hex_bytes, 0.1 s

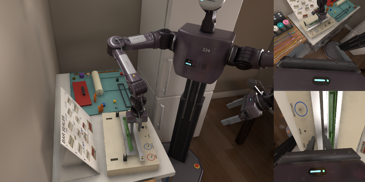R 46 854 853, 0 100 0, -98 0 -19, 30. L 402 542 654, -59 74 33, 49 0 87, 110. Base. Camera 1830, 4 57 82, 100 -6 0

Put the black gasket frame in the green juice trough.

7EF8067CA800800800B93800800800800800800000800800800
